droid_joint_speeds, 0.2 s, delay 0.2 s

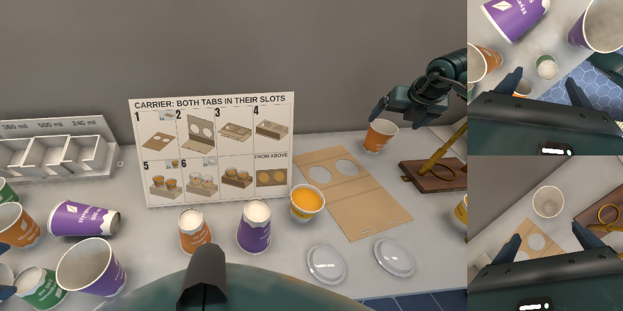R joints 71 67 -69 79 -113 71 37, 563 -510 181, 39 -18 -90, -41 -91 0, 102. L joints 63 107 -81 132 -89 61 -31, 274 389 138, 12 -17 -98, -81 -58 1, 86. Torso joints 387. Base. Head -6 46. Camera 110 -8 556, 69 -7 -72, -10 -100 0

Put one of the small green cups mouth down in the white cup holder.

[-0.02, -0.22, -0.01, -0.44, -0.08, -0.19, -0.04, 0.12, -0.02, -0.02, -0.02, -0.02, -0.01, -0.03, -0.07, 0.26, 0.000, 0.000, 0.000, 0.00, 0.00, 0.00]
